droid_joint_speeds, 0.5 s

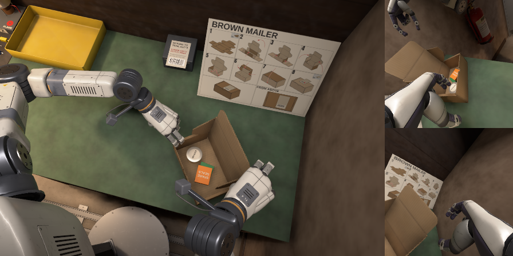R joints 47 14 -45 123 14 -96 40, 533 4 1198, 33 11 -94, 89 29 35, 56, tips 15 11 124, 24 82 126, 6 82 125, -10 40 66, -21 39 60. L joints -5 60 -8 120 84 -57 -42, 410 256 1003, 10 -10 -99, -43 89 -13, 74, tips 15 -2 124, 24 -91 126, 6 -91 126, -10 -41 66, -22 -39 59. Torso joints 843. Base. Camera 357 -27 1871, 15 29 -94, 90 -43 1

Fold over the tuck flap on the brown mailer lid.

[0.43, -0.52, -0.50, -0.66, -0.25, -0.15, 0.58, 0.42, 0.000, 0.000, 0.000, 0.000, 0.000, 0.000, 0.000, 0.000, 0.000, 0.000, 0.000, 0.000, 0.000, 0.000, 0.000, 0.34, -0.27, -0.04, -0.82, 0.80, -0.56, -1.08, 0.23, 0.000, 0.000, 0.000, 0.000, 0.000, 0.000, 0.000, 0.000, 0.000, 0.000, 0.000, 0.000, 0.000, 0.000, 0.000, 0.002, 0.000, 0.000, 0.000]
